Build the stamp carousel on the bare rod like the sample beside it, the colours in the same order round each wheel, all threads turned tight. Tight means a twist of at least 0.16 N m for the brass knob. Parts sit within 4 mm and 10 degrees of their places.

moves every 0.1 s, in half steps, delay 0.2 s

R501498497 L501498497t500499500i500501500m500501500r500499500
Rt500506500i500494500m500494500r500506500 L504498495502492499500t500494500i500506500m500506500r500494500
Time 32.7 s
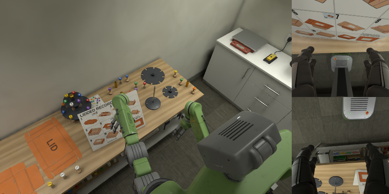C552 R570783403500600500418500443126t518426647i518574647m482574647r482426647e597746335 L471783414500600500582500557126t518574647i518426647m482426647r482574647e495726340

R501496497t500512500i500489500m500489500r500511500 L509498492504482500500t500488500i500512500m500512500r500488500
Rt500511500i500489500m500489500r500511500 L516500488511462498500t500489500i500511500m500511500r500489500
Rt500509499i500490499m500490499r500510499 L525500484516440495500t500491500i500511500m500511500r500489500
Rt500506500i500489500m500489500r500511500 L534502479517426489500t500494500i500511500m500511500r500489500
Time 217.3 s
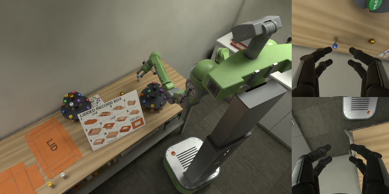C552 R646793534500600500410500456046t518469646i518531647m482531647r482469647e662758464 L498793542467590527436499423042t519529646i518471647m482471647r482528646e552755461

L481528531502506499500
L495512510502504499500
hold
hold
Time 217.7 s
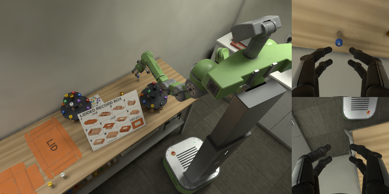C552 R646793534500600500410500456046t518469646i518531647m482531647r482469647e663758464 L491801552471592528431500427042t519529646i518471647m482471647r482528646e547749467

L503500498
hold
hold
L503500501
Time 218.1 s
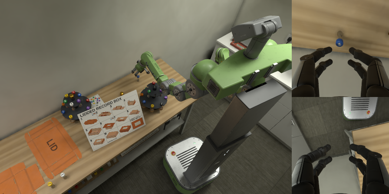C552 R646793534500600500410500456046t518469646i518531647m482531647r482469647e662758464 L491801553471591528431500428042t519529646i518471647m482471647r482528646e547749467

hold
hold
hold
L498518501t500499500i500501500m500501500
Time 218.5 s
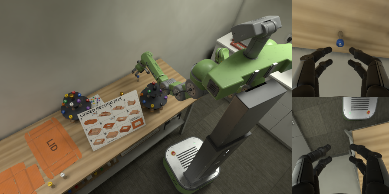C552 R646793534500600500410500456046t518469646i518531647m482531647r482469647e662758464 L492802553471591528431501428042t519529646i518471647m482471647r482528646e547749467

L496538505t500492498i500512497m500512497r500489497
L494542506500498500500t500498500i500503500m500502500r500498500
L494534506t500494499i500509498m500508498r500492499
L497520502501500502500t500501501i500497501m500497501r500502501
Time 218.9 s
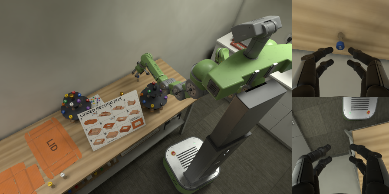C552 R646793534500600500410500456046t518469646i518531647m482531647r482469647e662758464 L491807554471592528431500428031t519524645i518477646m482477645r482523645e547749468

Lr500502501
hold
hold
hold
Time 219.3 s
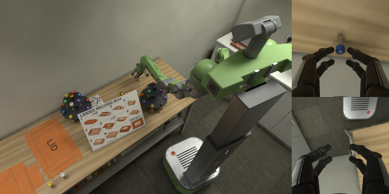C552 R646793534500600500410500456046t518469646i518531647m482531647r482469647e663758464 L490811555470591528431500428033t519525646i518476646m482476646r482524646e546748469

hold
hold
L499496498
hold
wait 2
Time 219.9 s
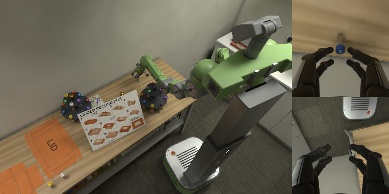C552 R646793534500600500410500456046t518469646i518531647m482531647r482469647e662758464 L490811555470591528431500428034t519525646i518475646m482475646r482525646e546748469

L501500497t500495500i500505500m500505500r500495500
Lt500489500i500511500m500510500r500489500
Lt500488500i500512500m500511500r500488500
L502496499t500497499i500506499m500505499r500494499
L503488498t500487493i500522490m500518491r500482491
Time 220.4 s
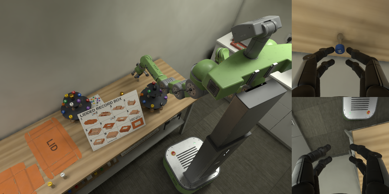C552 R646793534500600500410500456046t518469646i518531647m482531647r482469647e662758464 L490811555470591528431500428021t519518647i518481647m482481646r482518647e546748469

L504478495500502500500t500476487i500536479m500531482r500470482
L515456486500508500500t500471484i500540475m500532479r500468479
L529438475500516500500m500526483r500474483
L547424459500526500500t500470484i500541475m500527483r500473482
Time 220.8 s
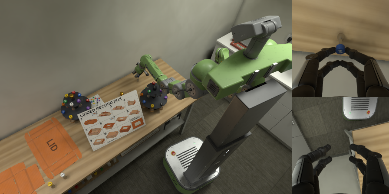C552 R646793534500600500410500456046t518469646i518531647m482531647r482469647e662758464 L490809554471591528431500428017t519516646i518483646m482494641r482505641e546749469

L562418445500534500500i500541474
L571416436499540498500
L574418434497542499500
L574422434497544499500
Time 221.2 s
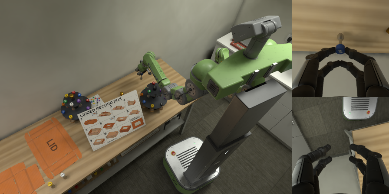C552 R646793534500600500410500456046t518469646i518531647m482531647r482469647e662758464 L499794547475591533419500441016t519515645i518483646m482495641r482505641e551755460

L579432434499544498500
L583450429499544498500
Re498502501 L589470423499542498500e537506439
L593486418497542499500
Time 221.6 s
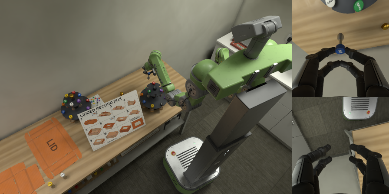C552 R646793534500600500410500456046t518469646i518531647m482531647r482469647e662758464 L515778533487591539405500468016t519515645i518483646m482495641r482505641e556758450

L593496418497542499500
L575504424499538498500
L553506434499530498500
L525506454499520498500
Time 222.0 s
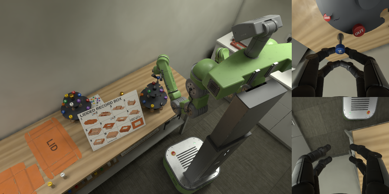C552 R646793534500600500410500456046t518469646i518531647m482531647r482469647e662758464 L536774515500591541400499501016t519515645i518483646m482495641r482505641e567761432

L505506471
L498504485
hold
hold
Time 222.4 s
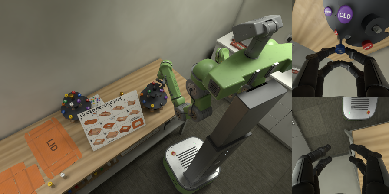C552 R646793534500600500410500456046t518469646i518531647m482531647r482469647e662758464 L541775506505591541401500513016t519515645i518483646m482495641r482505641e570762426

hold
L493498493
L484500486
L478502483
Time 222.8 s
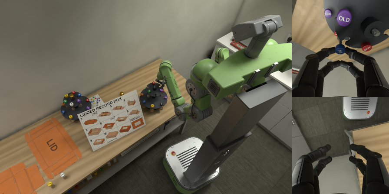C552 R646793534500600500410500456046t518469646i518531647m482531647r482469647e662758464 L541775506505591541401500513016t519515645i518483646m482495641r482505641e570762426

L479504482
L485508488
L494510494
L499506498
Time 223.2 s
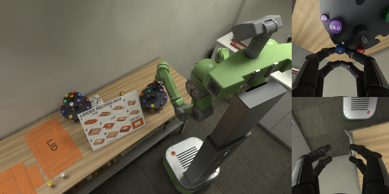C552 R646793534500600500410500456046t518469646i518531647m482531647r482469647e662758464 L536776503505591541401500513016t519515645i518483646m482495641r482505641e569761425

hold
hold
L501500497t500485494i500523490m500515493r500485493
Lt500501500i500501500m500501500r500499500
L501500497i500499500m500499500r500501500
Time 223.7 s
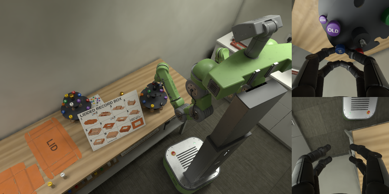C552 R646793534500600500410500456046t518469646i518531647m482531647r482469647e662758464 L536778503505591540401500513016t519515645i518483646m482495641r482505641e570762424

Lt500501499i500499499m500499499r500501499
L502500499t500501499i500499499m500499499r500501499
Lt500502500i500498500m500498500r500502500
Lt500509501i500492501m500487503r500513503
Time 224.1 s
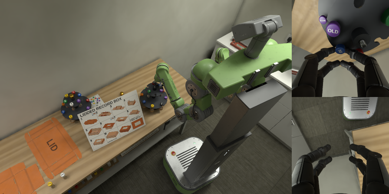C552 R646793534500600500410500456046t518469646i518531647m482531647r482469647e662758464 L536778503505591540401500513022t519518646i518481646m482493642r482507642e570762424

Lm500485504r500516504
L500494496t500505500i500496500m500487503
L499484494t500506500i500494500m500487502r500513502
L491468489500498500500t500504500
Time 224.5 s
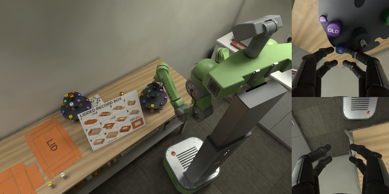C552 R646793534500600500410500456046t518469646i518531647m482531647r482469647e662758464 L536778503505591540401500513036t519526646i518474647m482481645r482520645e570762424

L473450479500492500500
L452434469500484500500r500503500
L430426459500478500500m500498500
L415424454500474500500
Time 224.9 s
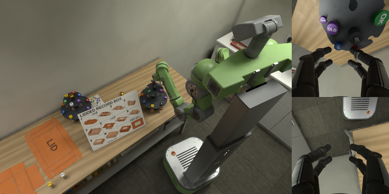C552 R646793534500600500410500456046t518469646i518531647m482531647r482469647e662758464 L533772501504591541401500510045t519530646i518470647m482471646r482529646e568759425

L408424451498470501500
L407424450498470501500
L408424451500470500500
L417438446500470500500
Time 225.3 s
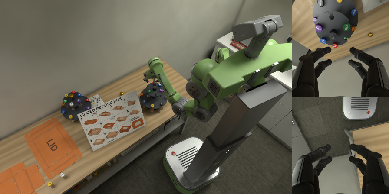C552 R646793534500600500410500456046t518469646i518531647m482531647r482469647e662758464 L516756492497591541400500492045t519531646i518469647m482469646r482531646e562748428

L433468438499470503500
L453508428499468503500e506506480
L472548418499468503500
L488576413498470501500
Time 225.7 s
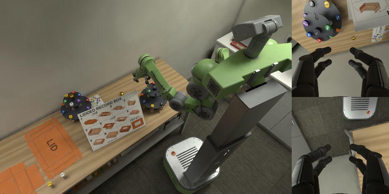C552 R646793534500600500410500456046t518469646i518531647m482531647r482469647e662758464 L498744481489591539404501471045t519531646i518469647m482469646r482531646e556736427

L495588409500470500500
L496592408500470500500
L496594408498470501500
L497590412498472501500
